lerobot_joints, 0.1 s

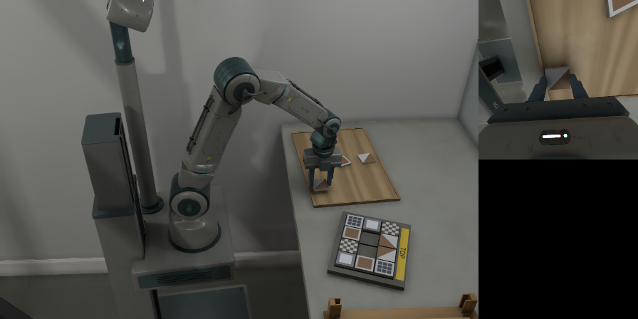R joints 6 17 21 117 -8 47 -68, 473 87 39, 0 0 -100, 100 -4 0, 46. Torso joints 390. Base. Camera 82 -1134 1096, 9 79 -61, 99 -13 -3
{"j1.pos": 5.9, "j2.pos": 17.1, "j3.pos": 20.7, "j4.pos": 117.2, "j5.pos": -8.4, "j6.pos": 47.3, "j7.pos": -67.6, "grip.pos": 42, "t1.pos": 389.8, "forward.pos": 0.0, "left.pos": 0.0, "turn_left.pos": 0.0}

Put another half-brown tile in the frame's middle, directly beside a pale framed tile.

{"j1.pos": 8.2, "j2.pos": 15.6, "j3.pos": 20.1, "j4.pos": 115.6, "j5.pos": -7.2, "j6.pos": 50.1, "j7.pos": -69.7, "grip.pos": 38, "t1.pos": 389.8, "forward.pos": 0.1, "left.pos": 0.0, "turn_left.pos": 0.0}
